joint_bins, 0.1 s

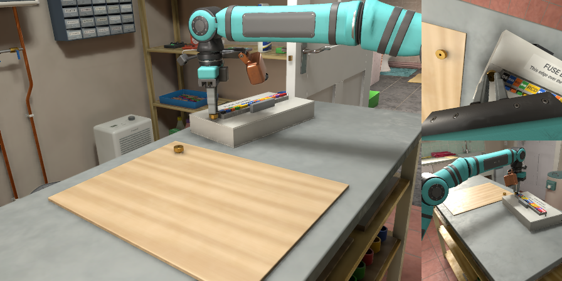R joints -14 31 58 0 91 163, 933 220 90, 0 0 -100, 51 -86 0, 13. Base. Camera 236 954 377, 65 -67 -35, -73 -68 -6

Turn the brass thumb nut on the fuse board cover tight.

128 128 128 128 128 86 31 128 128 128
